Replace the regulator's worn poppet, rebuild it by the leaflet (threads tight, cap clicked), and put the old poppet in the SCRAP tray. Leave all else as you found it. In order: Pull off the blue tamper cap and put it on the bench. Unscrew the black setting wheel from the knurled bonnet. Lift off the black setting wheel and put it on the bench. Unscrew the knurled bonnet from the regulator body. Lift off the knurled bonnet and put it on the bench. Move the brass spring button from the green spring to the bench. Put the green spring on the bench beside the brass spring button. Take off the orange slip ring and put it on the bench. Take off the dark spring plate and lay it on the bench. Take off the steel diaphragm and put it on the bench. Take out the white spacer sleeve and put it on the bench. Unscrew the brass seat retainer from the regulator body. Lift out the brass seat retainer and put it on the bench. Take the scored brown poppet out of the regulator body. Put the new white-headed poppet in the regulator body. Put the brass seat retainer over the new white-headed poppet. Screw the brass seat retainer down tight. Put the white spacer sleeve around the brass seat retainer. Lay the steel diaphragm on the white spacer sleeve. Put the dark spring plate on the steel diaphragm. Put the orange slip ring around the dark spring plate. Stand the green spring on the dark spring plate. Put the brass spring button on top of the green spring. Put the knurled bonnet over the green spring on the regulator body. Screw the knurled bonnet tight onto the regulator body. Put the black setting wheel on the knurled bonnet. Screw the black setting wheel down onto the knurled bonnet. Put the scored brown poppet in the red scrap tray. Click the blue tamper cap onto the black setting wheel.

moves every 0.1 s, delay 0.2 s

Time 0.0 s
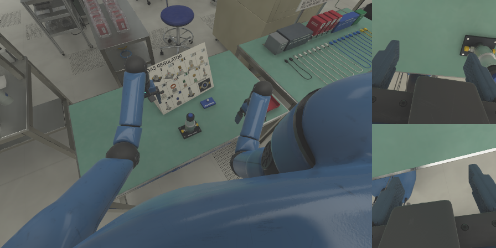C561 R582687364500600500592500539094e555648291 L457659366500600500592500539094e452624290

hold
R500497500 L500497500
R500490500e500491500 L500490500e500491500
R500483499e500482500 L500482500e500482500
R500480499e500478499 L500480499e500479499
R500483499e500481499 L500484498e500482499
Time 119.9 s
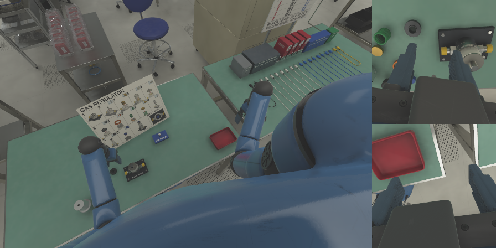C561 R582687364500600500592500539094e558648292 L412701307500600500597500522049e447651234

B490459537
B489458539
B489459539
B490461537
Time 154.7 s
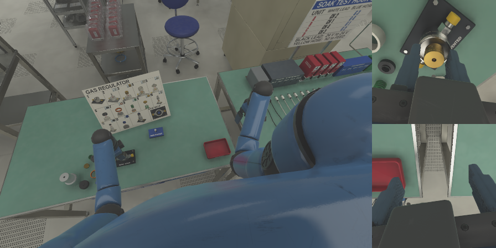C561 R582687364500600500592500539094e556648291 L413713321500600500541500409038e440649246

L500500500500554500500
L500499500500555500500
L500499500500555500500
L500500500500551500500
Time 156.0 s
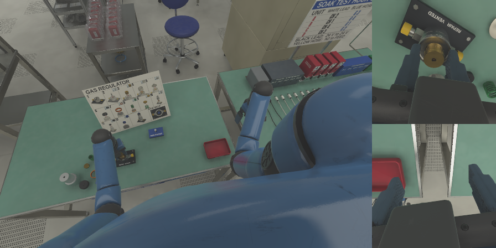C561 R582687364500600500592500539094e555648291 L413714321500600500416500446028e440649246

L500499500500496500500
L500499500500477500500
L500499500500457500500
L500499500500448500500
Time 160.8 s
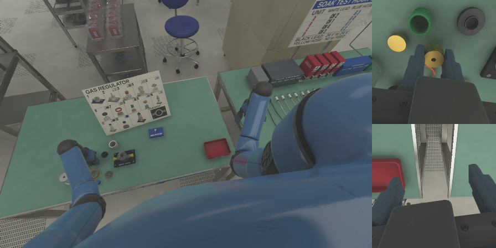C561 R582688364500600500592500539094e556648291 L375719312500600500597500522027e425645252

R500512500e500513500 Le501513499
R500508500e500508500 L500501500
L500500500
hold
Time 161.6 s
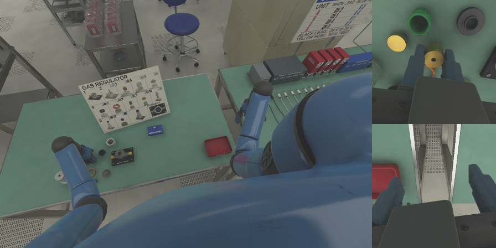C561 R581687364500600500592500539094e555648291 L375714312500600500597500522027e426645251

R471500492500502500460 L500510499
R459499490500501500460 L500507500500500500511
R453500488500501500460 L500503500
R451500487500501500468
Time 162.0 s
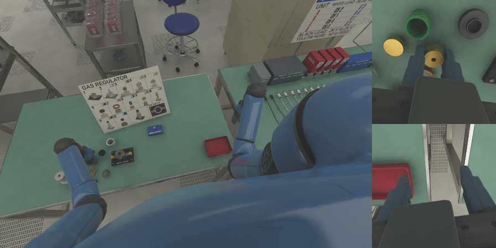C561 R569687361500600500593500537057e551650286 L375718312500600500597500522027e425645251

R451500488500501501500
R451500488500502501500
R452500488
R451500487500501501500
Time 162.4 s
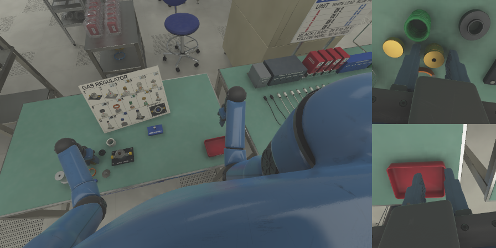C561 R548687356501600500594499535025e547651279 L375718312500600500597500522038e425645252

R451500487500501501500
R451500487500502501500
R451500488
R451500488
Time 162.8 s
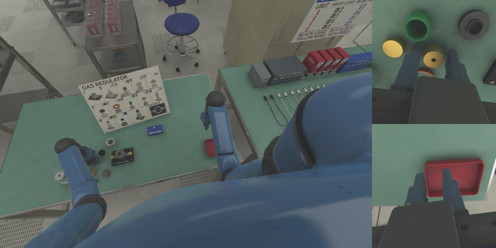C561 R526687350500600500594499533025e545651275 L375718312500600500597500522038e425645252

R450500488499501500500
R450500488499502500500
R451499488500502501500
R451499488
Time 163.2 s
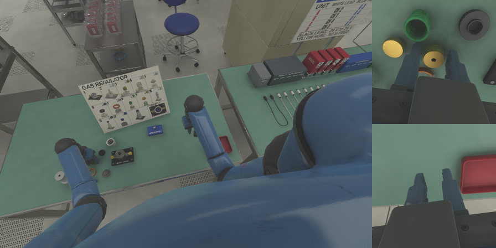C561 R504688344501600500595499531025e541651277 L375718312500600500597500522038e425645252

R450500488500501501500
R450500488
R450499488500501501500
R450499488500502501500
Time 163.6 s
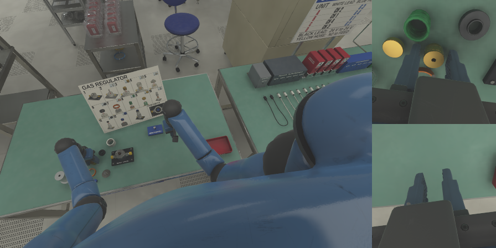C561 R483688339501600500595499530025e534650281 L375718312500600500597500522038e425645252

R450499488
R451499488499501501500
R451499488500501501500
R450500488500502501500
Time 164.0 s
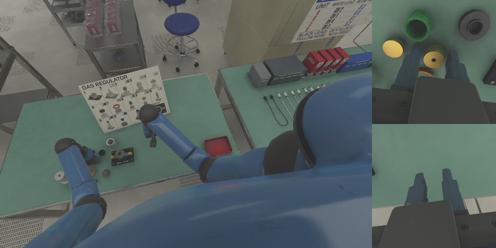C561 R459687332500600500596500528025e523646285 L375718312500600500597500522038e425645252

R450500488
R451502488500501501500
R451508488500501501500
R451515488500501500500
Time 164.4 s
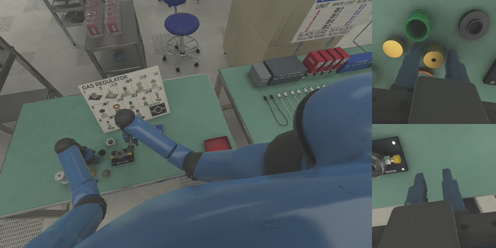C561 R439688327500600500597500526025e508640288 L375718312500600500597500522038e425645252

R453518488500501500500
R456519490500502501500
R466516492
R478511495500501501500
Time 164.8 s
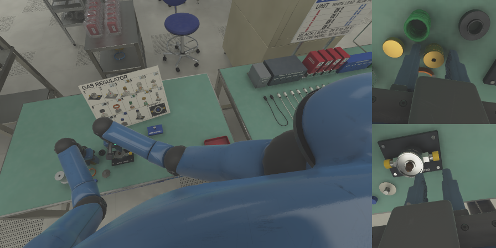C561 R417697322501600500597499523025e491629291 L375718312500600500597500522038e426645252

R490506498
hold
hold
hold
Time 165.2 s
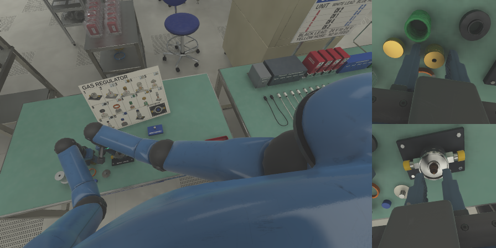C561 R413699321501600500597499523025e485623292 L375718312500600500597500522038e426645252

R499508501
R499516501500500501500
R499517501
R500513500
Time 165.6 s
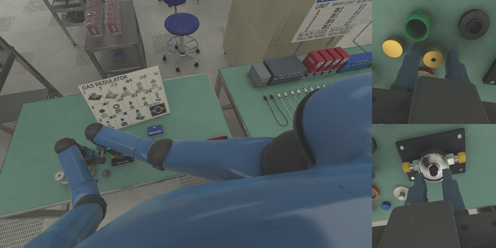C561 R413704321500600500597500523025e484622292 L375718312500600500597500522038e425645252

R500506500
hold
hold
R500500500500500500475
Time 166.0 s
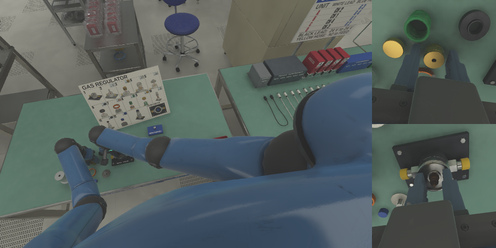C561 R413706321500600500597500523025e482620293 L375718312500600500597500522038e425645252

hold
hold
hold
hold
hold
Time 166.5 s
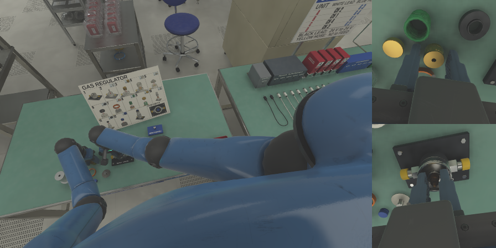C561 R413707321500600500597500523011e482619293 L375718312500600500597500522038e425645252

R500499499
R500494500
R500489500 L500499500
R501485500 L500493500
R503484500 L501486500500500500487
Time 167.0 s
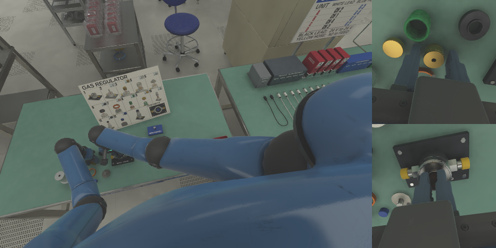C561 R413704321500600500597501523011e484621292 L375718312500600500597500522038e425645252

R511486501 L506480503
R522490502 L513476507
R536495504 L524478515
R547498506 L534482522
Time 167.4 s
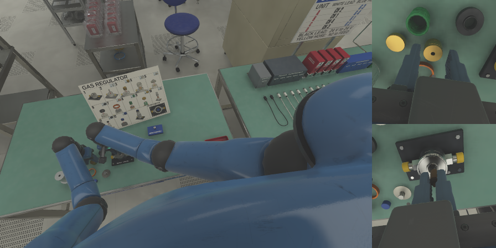C561 R418698322499600500597501523011e491628291 L378710314500600500597500522025e428646251

R553500507 L540490526
R553501507 L542497528
R553502506 L542500528
R552501506 L541500528
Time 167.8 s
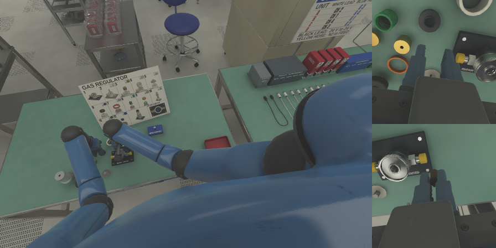C561 R436697324499600500597501523011e510642287 L392705323500600500597500522025e432645254

R552501507 L541501528
R553501507 L542503527
R553501506 L543503528
R552501506 L543503527
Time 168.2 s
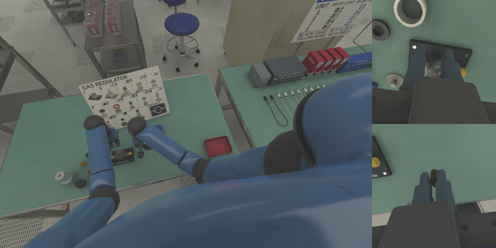C561 R459698327499600500597501523011e527648281 L410705336500600500597500522025e437643261

R553501507 L542502528
R552500507 L542500528
R551500506 L541499528
R552501506 L541499527
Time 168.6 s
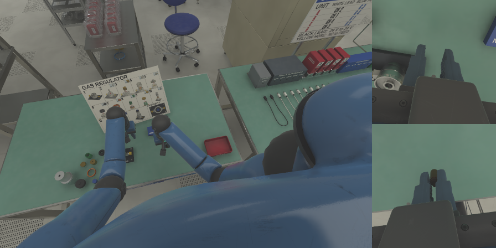C561 R485698330499600500597501523011e540651273 L432707350500600500597501523025e442639271

R552501507 L541499526
R552500507 L538499525
R552500507 L528500519
R553501507 L518499512
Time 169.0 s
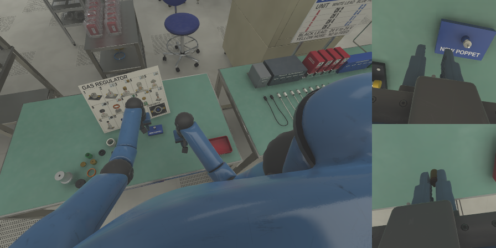C561 R505698333499600500597501523011e548652265 L447707360500600500597500523025e448630284

R552502506 L508499505
R551504506
R550510507
R548516506
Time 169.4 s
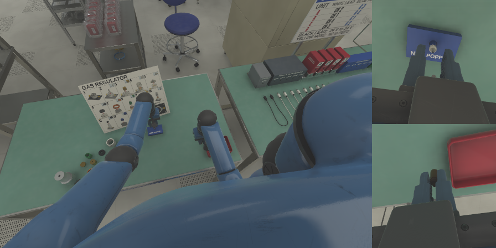C561 R528699335499600499597502523011e548651259 L454707365500600500597500522025e450626288

R537515505
R524511504
R511506502
hold
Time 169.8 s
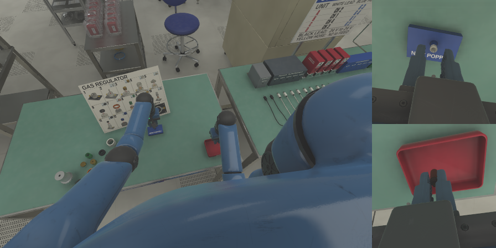C561 R546705338499600499597501523011e547651258 L454707365500600500597500522025e450626288

R500500500
hold
L501500500
L501503498
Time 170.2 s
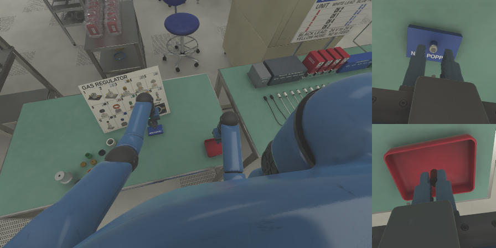C561 R547705338500600500597500523011e547651259 L454707365500600500597500522025e450626288

L501507497
L500512497
L500514499
L500512500
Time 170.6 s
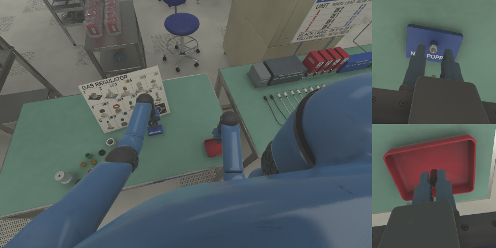C561 R547705338500600500597500523011e547651259 L454709364500600500597500522025e450626288

L500508500
L500504500
hold
hold
